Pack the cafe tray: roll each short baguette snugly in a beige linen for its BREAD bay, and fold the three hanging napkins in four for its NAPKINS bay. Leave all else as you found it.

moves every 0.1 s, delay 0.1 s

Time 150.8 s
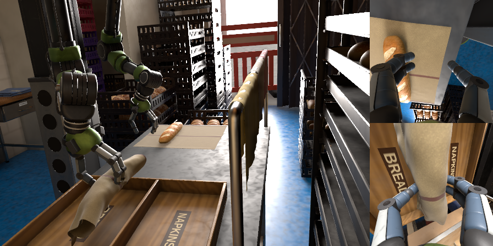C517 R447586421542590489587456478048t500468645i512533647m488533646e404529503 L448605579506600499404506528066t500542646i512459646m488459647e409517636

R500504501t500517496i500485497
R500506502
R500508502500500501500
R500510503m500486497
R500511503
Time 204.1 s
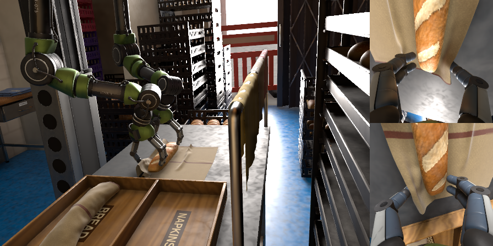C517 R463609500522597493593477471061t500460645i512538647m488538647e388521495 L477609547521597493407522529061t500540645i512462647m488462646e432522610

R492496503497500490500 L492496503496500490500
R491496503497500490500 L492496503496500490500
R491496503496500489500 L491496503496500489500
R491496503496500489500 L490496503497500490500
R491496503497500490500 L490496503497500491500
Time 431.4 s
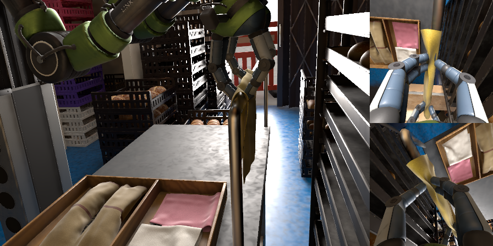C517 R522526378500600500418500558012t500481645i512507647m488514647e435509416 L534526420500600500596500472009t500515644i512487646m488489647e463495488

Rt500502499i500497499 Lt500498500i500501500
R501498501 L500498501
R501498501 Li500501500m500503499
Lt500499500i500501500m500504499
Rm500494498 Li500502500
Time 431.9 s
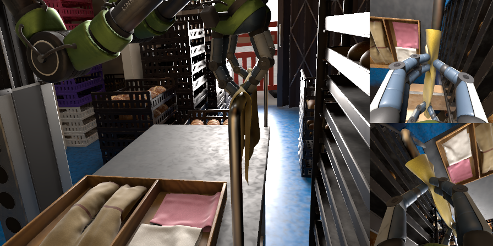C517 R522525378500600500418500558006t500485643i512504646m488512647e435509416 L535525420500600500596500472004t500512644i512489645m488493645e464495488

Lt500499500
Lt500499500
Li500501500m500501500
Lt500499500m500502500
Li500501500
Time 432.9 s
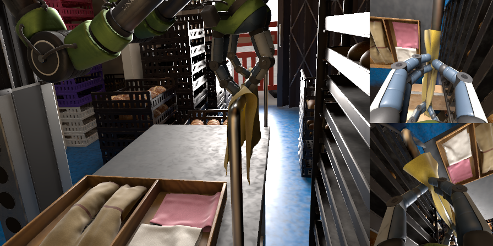C517 R522525378500600500418500558005t500485643i512502645m488512647e435509416 L535525420500600500596500472000t500510644i512491645m488496645e464495488

Lt500498499
Lm500503499
R500499501 Lt500494497i500505498m500506497
R500498501 L499498501t500491496i500507497m500508496
R500497501 Lt500491496
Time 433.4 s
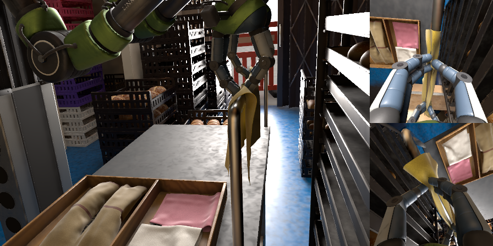C517 R522525378500600500418500558005t500485643i512502645m488512647e435509416 L535525420500600500596500472000t500509644i512493645m488497646e464495488

R499497502t500501500i500499499m500496499 L499497501
R498497502t500502499i500498499m500497499 L499497502m500508497
R498496502t500501500m500498500 L498496502
R498495502t500502500i500498500m500498500 L498495502
R499494502t500499502i500500502m500499502 L498494502t500491496
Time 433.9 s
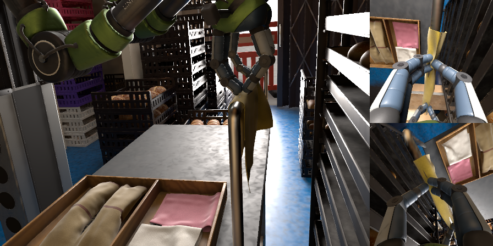C517 R522524378500600500418500558000t500486643i512501644m488505645e436509416 L535525420500600500596500472000t500509644i512494645m488497646e464495488

R499493502t500500502i500500502m500499502 L499493502
R498492502t500501502m500498502 L498492502
R498491502t500503501i500503501m500499500 L498491502
R498491502t500504501 L498491502
Rt500505500
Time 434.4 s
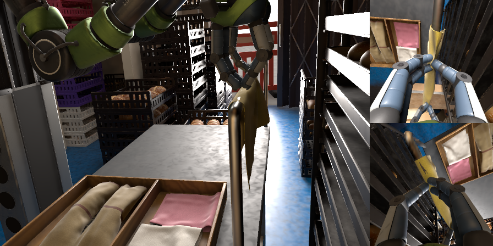C517 R522522378500600500418500558000t500487645i512501646m488504647e436508416 L534522420500600500596500472000t500508644i512494645m488497646e464494488

Rt500505500
Rt500502499i500499499m500499500
Rt500506497i500495497m500495498
Rt500510495i500492496m500492496
Rt500510495i500492496m500492496
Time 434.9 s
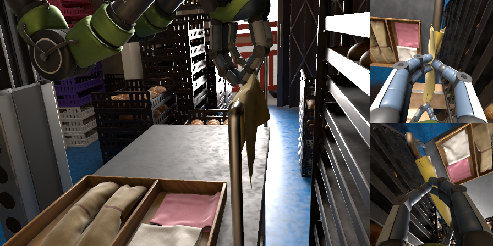C517 R522520378500600500418500558000t500493645i512502646m488502646e437508415 L534521420500600500596500472000t500508644i512494645m488497646e464494488

Rt500503499i500498499m500498499
Rt500499500i500499500m500500501
Rt500500501i500499500m500499500
Rt500501500i500499500m500499500
hold
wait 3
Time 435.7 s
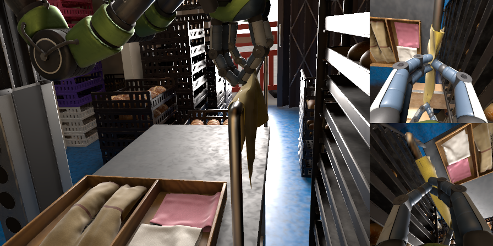C517 R522520378500600500418500558000t500493645i512502646m488502646e437508415 L534521420500600500596500472000t500508644i512494645m488497646e464494488

hold
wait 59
R500499503t500501499i500500499m500499499 L499498503
R500499505501499499500t500496500i500505500m500505500 L500496505501500500500
R501498508503498499500t500486501i500516501m500516501 L501493508502500499500
R502498511504497498500t500480501i500520501m500522501 L502491510503500499500
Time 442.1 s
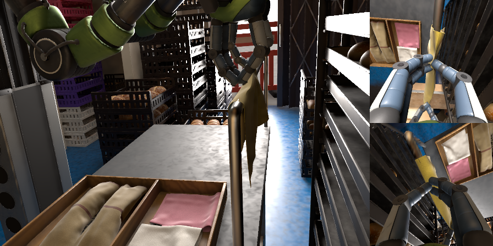C517 R522520379501600500418500557000t500491645i512505646m488504646e437508415 L534520421500600501596500472000t500508644i512494645m488497646e464494488

R503497513505497498500t500483500i500520500m500520500 L503490511504500499500
R504497513505497498500 L503489511505500499500
R504498513505497498500i500507500 L503488512505500498500
R504498513505497498500 L503488512504500498500m500508496
R503498514505497498500 L503489512504500499500
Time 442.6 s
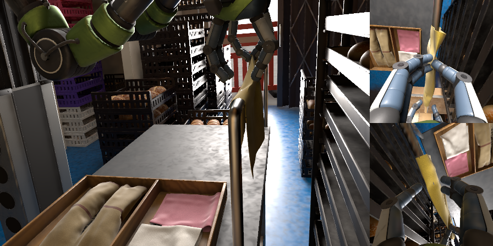C517 R524520384503600508416498554037t500472645i512526646m488526646e437508415 L536516425502600507596500472000t500508644i512494645m488497646e465493487

R503497514505497498500 L503489512504500499500
R503498514505497498500 L504489512505500499500
R504498513505497498500 L503489512505500499500
R503498512505497498500 L503490512504500499500
R503498511505497498500 L502490511504500499500
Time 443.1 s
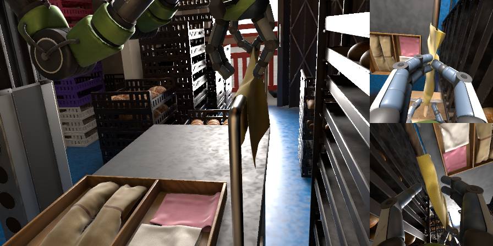C517 R525519388505599514414497550038t500472645i512527647m488527646e437507416 L537512429503599513596500472000t500508644i512494645m488497646e466492487

R502498510 L502492509503500499500
R501498508502498499500 L501494506
L500496504501500499500
R500499503
R500499502501500500500
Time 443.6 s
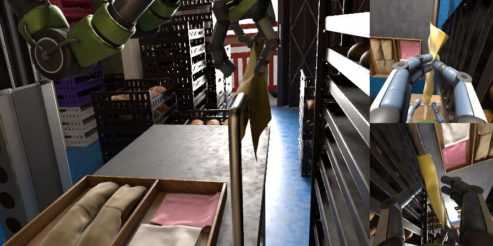C517 R526519392506598519412496547038t500472645i512527647m488527646e437507416 L538509432505598517596500472000t500508644i512494645m488497646e467491487

hold
R499499501
hold
hold
hold
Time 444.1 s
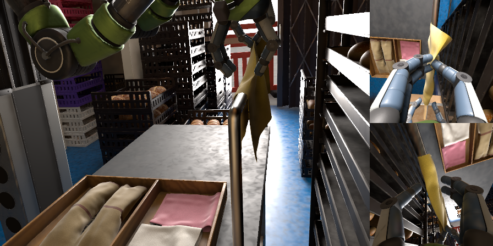C517 R527519392506598520412495547038t500472645i512527647m488527646e437507415 L538509432505598517596500472000t500508644i512494645m488497646e467491487

hold
hold
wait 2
R499501503
R500503504
R500506505
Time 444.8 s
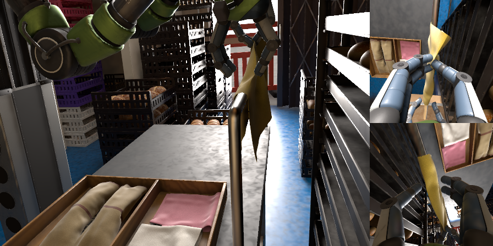C517 R527519392506598520412496547038t500472645i512527647m488527646e437507415 L538509432505598517596500472000t500508644i512494645m488497646e467491487

R501508505
R501509506501500500500
R501509506
R500508505
R500506504
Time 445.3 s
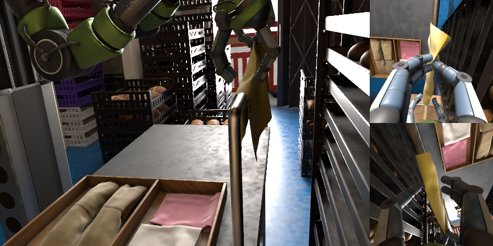C517 R527522393506598521412495547038t500472645i512527647m488527646e436508416 L538509432505598517596500472000t500508644i512494645m488497646e467491487

hold
R500501502500500499500
hold
R499499502
hold
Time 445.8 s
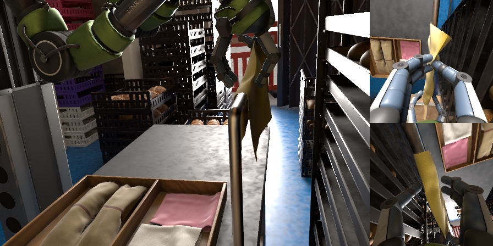C517 R528525394506597521412495547038t500472645i512527647m488527646e436509417 L538509432505598517596500472000t500508644i512494645m488497646e467491487

hold
Rt500504500i500495500m500496500
R499499501
Rt500504500i500495500m500496500
Rt500504500i500495500m500496500
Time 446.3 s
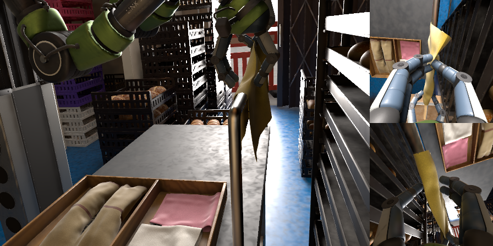C517 R528525394506597521412496547031t500475645i512523647m488524646e435509417 L538509432505598517596500472000t500508644i512494645m488497646e467491487

Rt500504500i500495500m500496500
Rt500504500i500495500m500496500
Rt500504500i500495500m500496500
Rt500504500i500495500m500496500
Rt500504500i500495500m500496500
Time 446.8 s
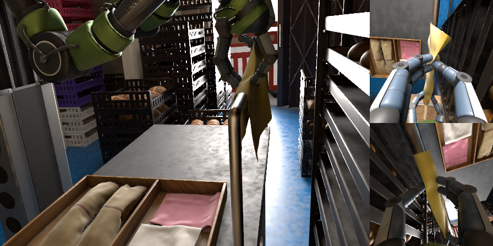C517 R528525394506597521412496547020t500481645i512516647m488519646e435509417 L538509432505598517596500472000t500508644i512494645m488497646e467491487

Rt500504500i500495500m500496500
Rt500504500i500495500m500496500
Rt500504500i500495500m500496500
Rt500504500i500495500m500496500
Rt500504500i500495500m500496500
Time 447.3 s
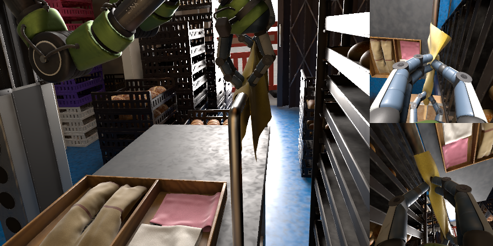C517 R528525394506597521412496547007t500487645i512509647m488513646e435509417 L538509432505598517596500472000t500508644i512494645m488497646e467491487

Rt500504500i500495500m500496500
Rt500504500i500494500m500495500
Rt500504500i500499499m500495500
Rt500504500i500500499m500495500
Rt500505500m500495500
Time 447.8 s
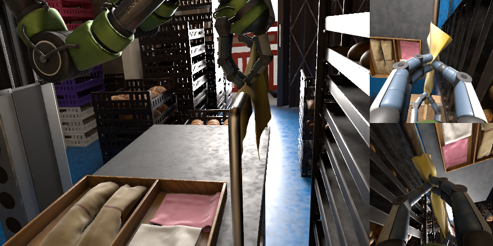C517 R527524394506597521412496547000t500492645i512505647m488507647e435509417 L538509432505598517596500472000t500508644i512494645m488497646e467491487

Rt500505500m500495500
Rt500506500m500494500
Rt500506497i500495498m500494497
Rt500511494i500490496m500489495
Rt500516491i500486495m500486493
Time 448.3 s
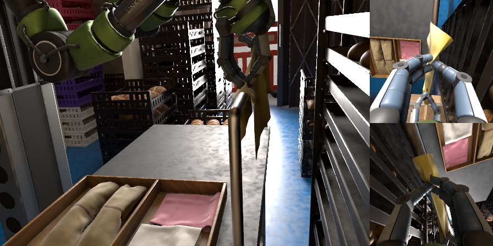C517 R528524394507597521412496547000t500494647i512506647m488506648e435509417 L538509432505598517596500472000t500508644i512494645m488497646e467491487

hold
hold
hold
Rt500512495i500491497m500490496
Rt500509497i500494498m500492497
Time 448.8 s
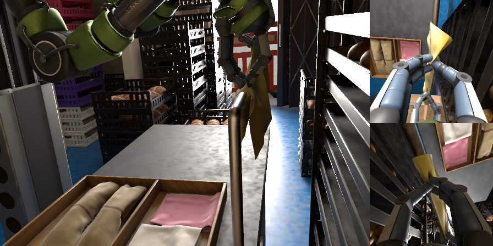C517 R527524394507597521412496547000t500494646i512505647m488505648e435509417 L538509432505598517596500472000t500508644i512494645m488497646e467491487

hold
Rt500510495i500493497m500491496
Rt500511494i500492496m500490495
Rt500513494i500491496m500489495
Rt500514494i500490496m500488495
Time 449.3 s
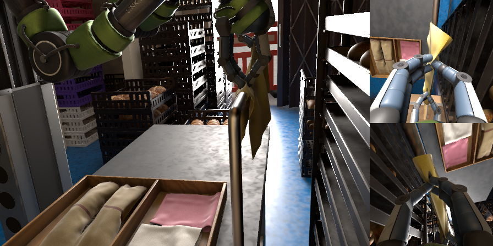C517 R528524394506597521412496547000t500494646i512505647m488505648e436509417 L538509432505598517596500472000t500508644i512494645m488497646e467491487

hold
Rt500514493i500489495m500487494
Rt500516492i500488495
hold
hold
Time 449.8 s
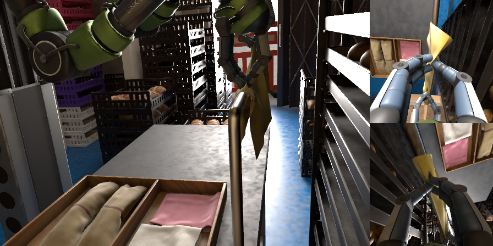C517 R528524394506597521412496547000t500494646i512505647m488505648e436509417 L538509432505598517596500472000t500508644i512494645m488497646e467491487

hold
hold
hold
hold
R499498501 L499499501499500500500
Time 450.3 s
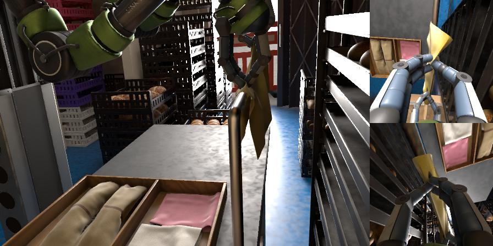C517 R528524394506597521412496547000t500494647i512505647m488505648e436509417 L538509432505598517596500472000t500508644i512494645m488497646e467491487

R499496500499500501500
R498492499497501501500 L499499502497500501500
R498488499495501502500t500514493i500490495m500488494 L499499503496500501500
R497486499494501502500t500510495i500493497m500491496 L498499503496500501500
R498485500494501502500t500509496i500494497m500492496 L498499503496500501500
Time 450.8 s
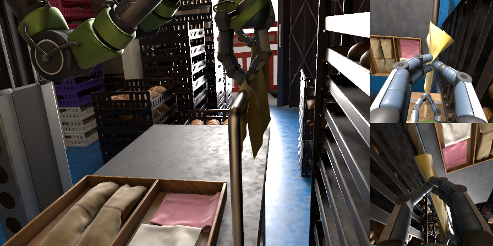C517 R527522393505598518412496548000t500494646i512505647m488505648e436508417 L538509432504599514596500472000t500508644i512494645m488497646e467492487

R498485500495501502500 L498499503496500502500
R498485500495502502500 L499500502495500502500
R498485499494502502500 L499500502495500502500
R497486500494502502500 L499499502495500501500
R497486500494501502500 L498499503496500501500
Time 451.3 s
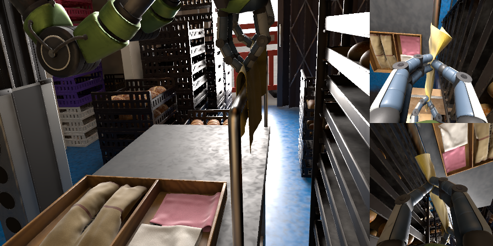C517 R527516392503599510414498550000t500494646i512505647m488505648e439507418 L538509432502600507596500472000t500508644i512494645m488497646e467493489

R497486501494501502500 L498499503496500501500
R498486502495501502500 L498499502496500501500
R498487501495501501500 L499499502496500501500
R498490501496501501500 L499499502497500501500
R498493501 L499500502498500501500
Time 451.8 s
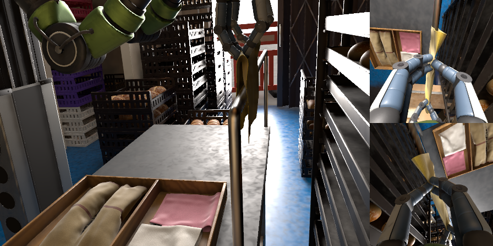C517 R526511392501600502414500552000t500494646i512505647m488505648e442505419 L538509433501600501596500472000t500508644i512494645m488497646e467495491

hold
R499497501
hold
hold
hold
